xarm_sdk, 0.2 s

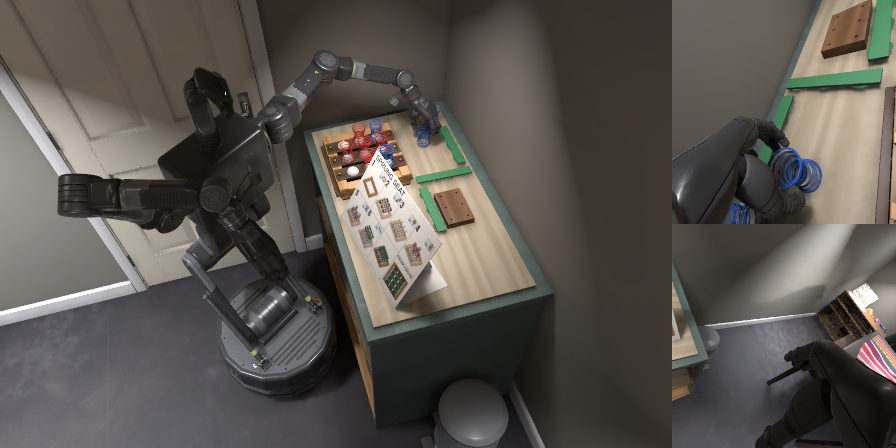R 398 -174 463, 0 0 -100, 100 0 0, 96, tips 15 -12 123, 21 106 124, 4 106 125, -13 107 122, -28 104 102. L 202 771 85, -1 0 -100, -98 -17 1, 61, tips 15 -9 124, 24 -85 125, 6 -85 125, -10 -40 66, -22 -39 60. Base. Camera 1108 -592 1607, -45 42 -79, 75 66 -8
right.set_servo_cartesian([397.7, -174.0, 463.5, -180.0, -0.1, 90.0])
right.set_gripper_position(850)
right.move_thumb(15.0, -12.0, 123.1)
right.move_index(21.1, 105.6, 124.2)
right.move_middle(3.9, 106.3, 125.3)
right.move_ring(-12.5, 106.7, 121.6)
right.move_little(-28.2, 104.4, 102.2)
left.set_servo_cartesian([201.9, 771.0, 84.7, 179.4, -0.1, -80.0])
left.set_gripper_position(539)
left.move_thumb(15.1, -8.9, 124.3)
left.move_index(23.9, -84.8, 125.1)
left.move_middle(6.3, -84.7, 125.2)
left.move_ring(-10.1, -39.8, 65.8)
left.move_little(-21.7, -39.0, 59.7)
base.move(0.0, 0.0, 0.0)

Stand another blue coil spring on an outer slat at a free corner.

right.set_servo_cartesian([397.4, -174.0, 463.5, -180.0, -0.1, 90.0])
left.set_servo_cartesian([201.6, 771.0, 83.3, 179.5, 0.0, -80.0])
left.set_gripper_position(536)
left.move_index(23.8, -84.1, 125.1)
left.move_middle(6.3, -84.9, 125.3)
left.move_ring(-10.2, -39.9, 65.4)
left.move_little(-21.5, -39.8, 59.2)
base.move(-0.1, 0.1, 0.0)
